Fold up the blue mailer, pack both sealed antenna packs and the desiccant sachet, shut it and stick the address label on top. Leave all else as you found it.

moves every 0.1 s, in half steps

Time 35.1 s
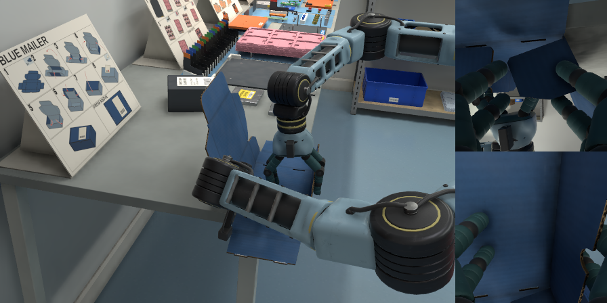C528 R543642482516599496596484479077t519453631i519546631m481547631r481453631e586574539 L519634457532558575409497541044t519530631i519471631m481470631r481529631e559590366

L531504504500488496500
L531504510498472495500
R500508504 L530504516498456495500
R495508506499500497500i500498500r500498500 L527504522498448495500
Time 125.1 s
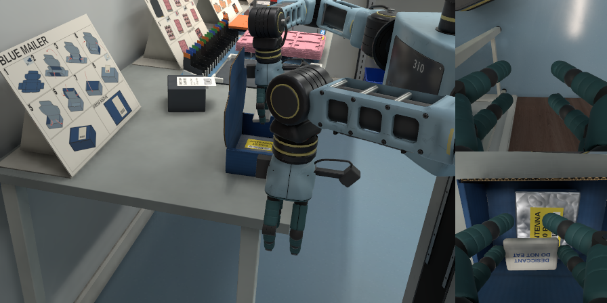C528 R531622527513599502481505402025t519477629i519518629m481535631r481465631e562571594 L526613399500600501478501402036t519526631i519474631m481473631r481526631e587553353

R496600463497500521500
R502600486496500527500e512536503
R504568497495500524500e524530511
R504536500
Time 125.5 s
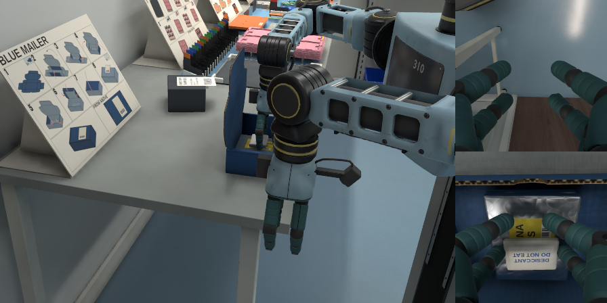C528 R531636524503600501481502402025t519477629i519518629m481535631r481465631e561576593 L526613399500600501478501402036t519526631i519474631m481473631r481526631e587553353

hold
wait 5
R502500501
hold
hold
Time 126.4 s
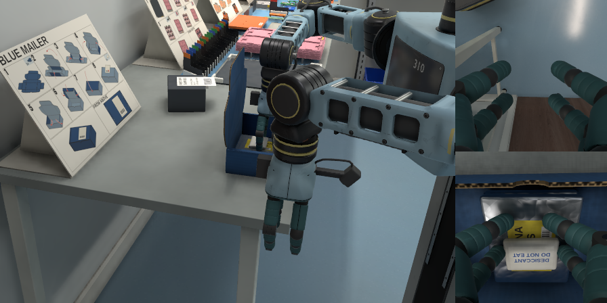C528 R531638524500600500481500402025t519477629i519518629m481535631r481465631e562577594 L526613399500600501478501402036t519526631i519474631m481473631r481526631e587553353

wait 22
R502494501501500487500
R500484500503500479500t500495501i500506501m500495499r500505499
R500456500503500479500t500485502i500518502m500504500r500496500
R500428500t500479502i500526502m500510500r500490500
